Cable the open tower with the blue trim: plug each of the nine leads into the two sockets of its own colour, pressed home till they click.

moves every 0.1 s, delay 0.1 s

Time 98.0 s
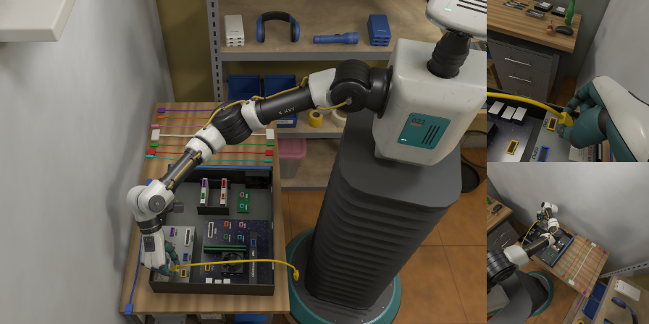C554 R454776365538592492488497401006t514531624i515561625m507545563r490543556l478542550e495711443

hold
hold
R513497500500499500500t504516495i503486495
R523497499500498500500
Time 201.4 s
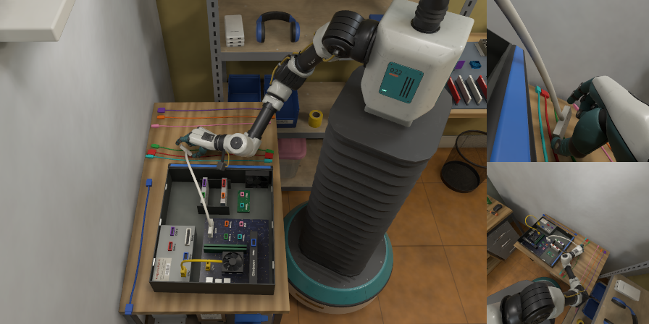C554 R448795486441579518426438526040t515509624i515585625m506543575r490540566l479539559e542738526

R497502502t500504500i500494500
hold
Rt500504500i500495500
Rt500504500i500495500
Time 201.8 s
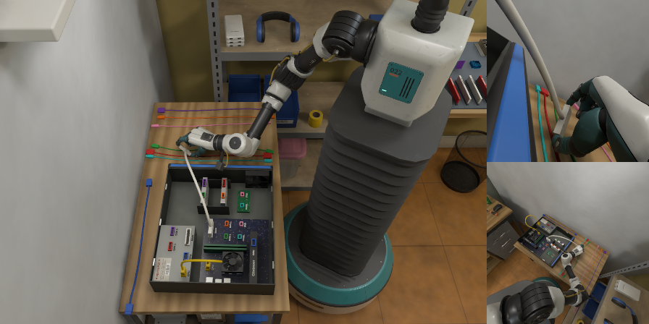C554 R448796486442579519426439527033t515513624i515580625m506543575r490540566l479539559e541738525

R500500499500500501500i500495500
R501499499t500503500
Rt501514498i502485498m500500497r500501498l500500498
Rt502524496i503476495r500500497
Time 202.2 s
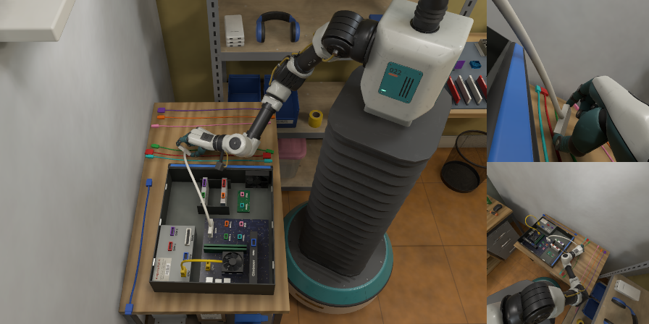C554 R448796486441579519426438527031t515515624i515579625m506543574r490540566l479539559e542738525

Rt502527494i503473493m500500497r500500497l501500497
Rm500500497r500500497
Rm500500497r500500497l501500498
Ri503473494m500500497r500500497l500500498
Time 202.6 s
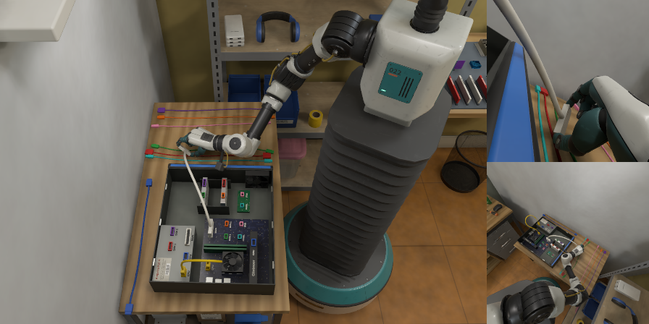C554 R448796486441578519426438527029t515517624i515577625m506544570r490540562l479539556e542739525

Rm500500497r500500497l500500498
R500499499
Rm500500497r500501497l500501498
R500495499t503531492i505468491m500500497
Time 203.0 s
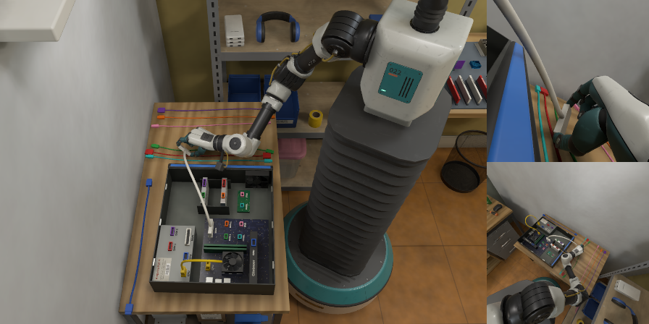C554 R448796486441578519426438527029t515517624i514578625m506544567r491540559l479539554e542739525

R501487499t503532491i505466490l500501498
R496480500501502498500m500501498r499501499
R489476500502503493500l500501499
R482477500503504488500m500501499r499501499
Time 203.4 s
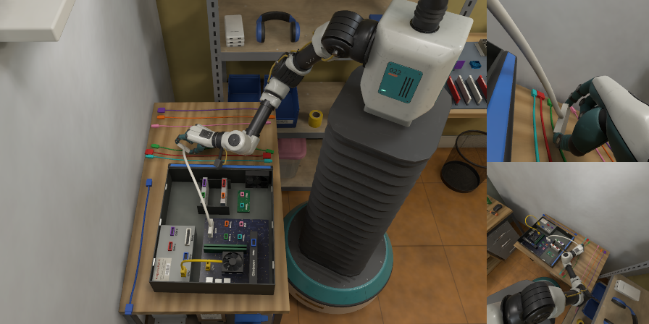C554 R447791487443580520425439528029t515517624i517577626m506544563r490541557l479541552e540737527

R479480498504504483500
R479483495504503480500
R482483492504500479500r500502499
R488483489504497478500
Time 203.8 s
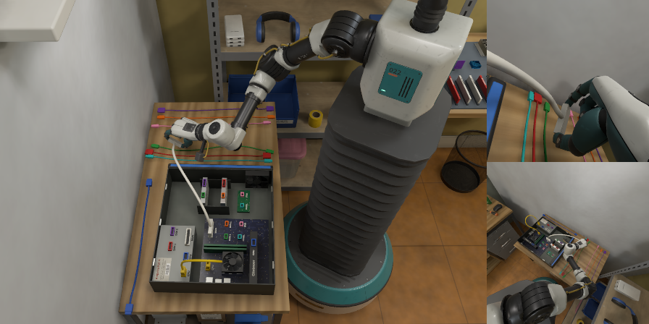C554 R439784486465590526414458528029t515517624i517577626m506545563r490542556l478541551e528730527

R493483487504495476500
R498482484504493475500
R502480482504490475500t504533491
R507479481504488476500
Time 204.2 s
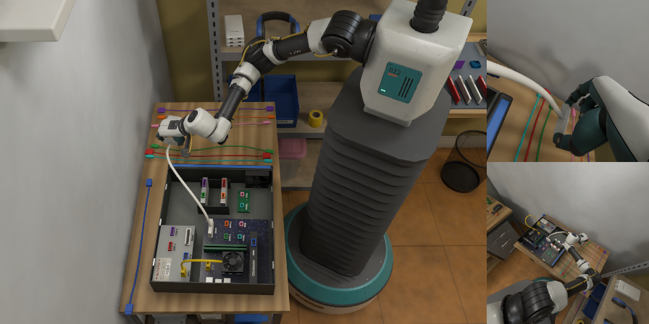C554 R437778481494595531402488518029t515517624i517577626m506545563r490543556l478541551e515720525

R510479482503488478500
R511482485502489481500
R509486489501491486500
R506491494501494491500t505533491
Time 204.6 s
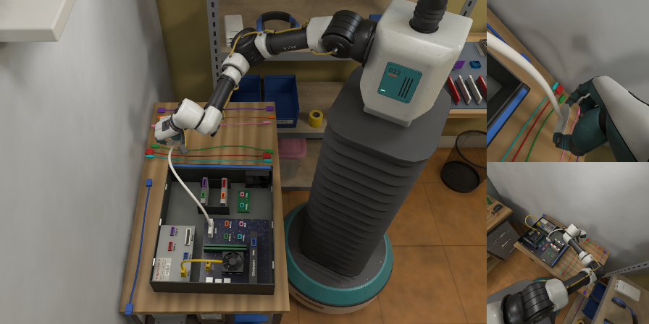C554 R442770475516592536401516502029t515517624i517577626m506545563r490543556l478541551e506710523

R503495497
R502497499500500499500
hold
hold
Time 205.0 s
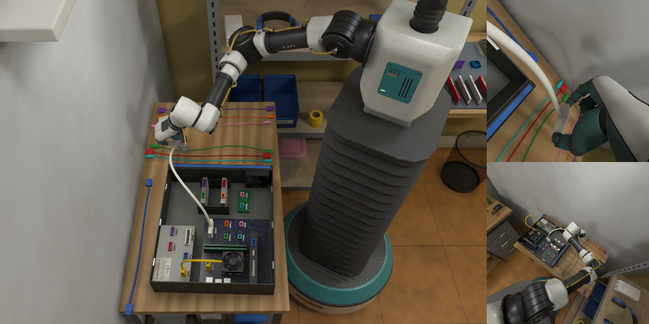C554 R443769474520591537402522499029t517517624i517577626m506545563r490543556l478541551e504708523

hold
B502500505
B507503519
B514507537
B520510553
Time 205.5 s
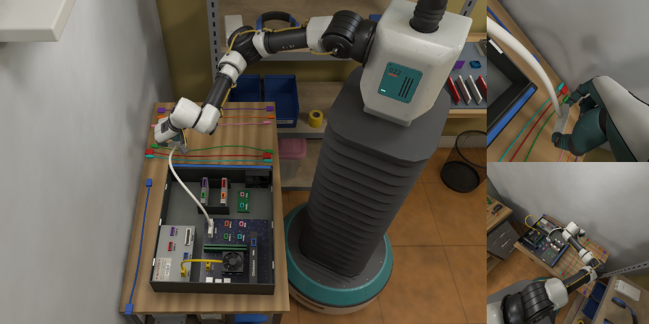C554 R443769470519591537402521497029t517517624i517577626m506545563r490543556l478541551e503708520

B524511561
B523511560
B520510551
B513506535
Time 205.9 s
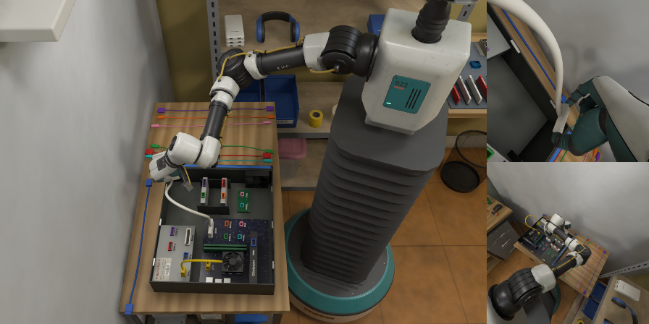C554 R444769432513591540404522481029t517517624i517577626m506545563r490543556l478541551e496708492

hold
hold
hold
hold
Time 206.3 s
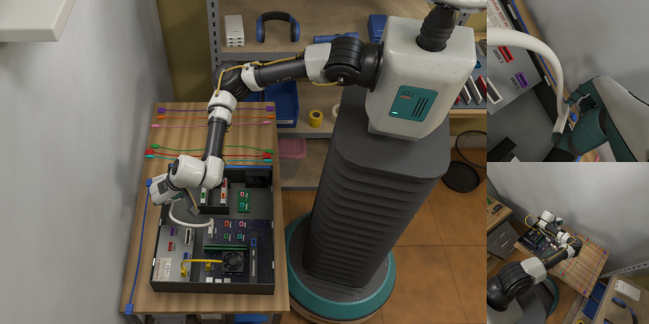C554 R446769418510591541406522475029t517517624i517577626m506545563r490543556l478541551e494707482

hold
hold
hold
hold
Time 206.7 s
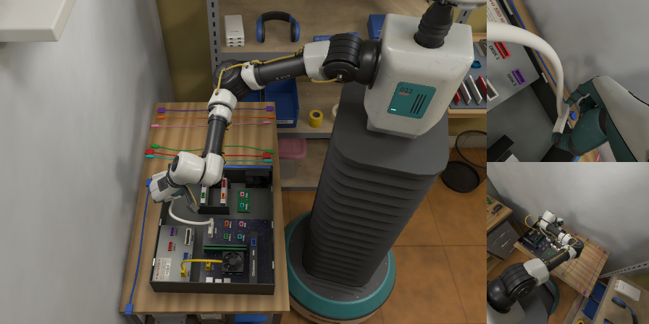C554 R446769419510591540405522475029t517517624i517577626m506545563r490543556l478541551e494708482

hold
hold
R502500500501497496500
R503502500502494491500
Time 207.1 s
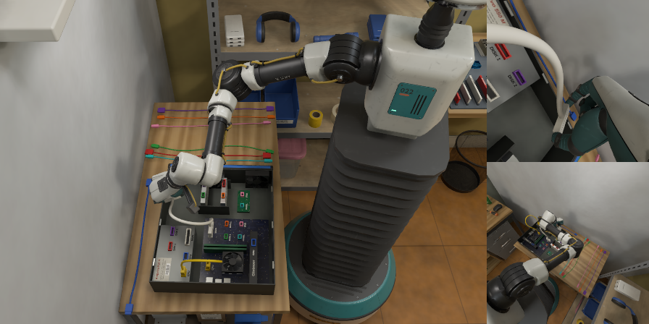C554 R446769419510591540405522475029t517517624i517577626m506545563r490543556l478541551e494708481

R503504499502490485500
R504504498501486481500
R506503495498483478500
R507501493495481478500
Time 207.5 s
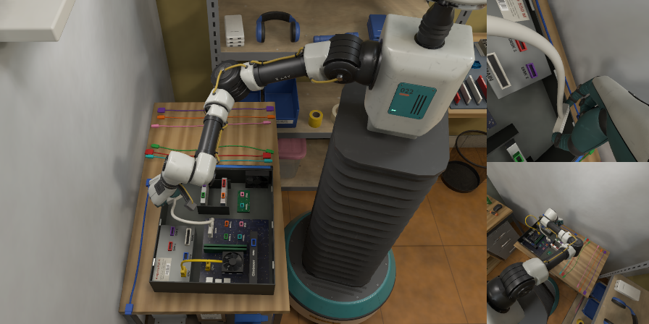C554 R448771419522587545416540464029t517517624i517577626m506545563r490543556l478541551e493706480

R508497491492480478500
R508494488489480479500
R507491485485480481500
R507488482482480484500
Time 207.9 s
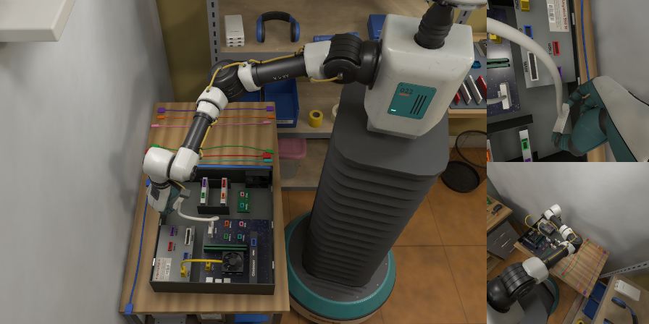C554 R451770415536582544445557440029t517517624i517577626m506545563r490543556l478541551e491703476

R505484481479481487500
R504481479476482489500
R502478478475483492500
R501476476474485494500
